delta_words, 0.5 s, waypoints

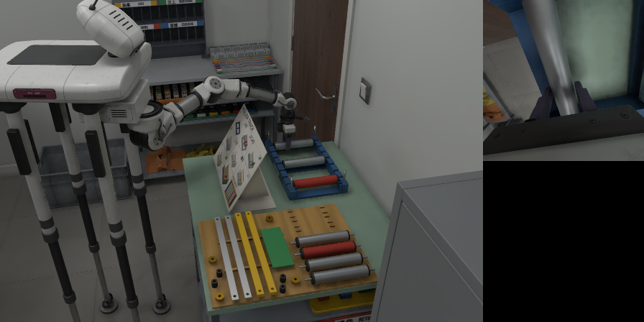R 190 1125 1887, -1 100 0, 19 0 -98, 43. Base. Camera 1169, -1 54 84, 100 2 0

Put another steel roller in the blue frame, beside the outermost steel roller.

R right 2 up 41 near 27 tipaway 0 open 5 B500500500
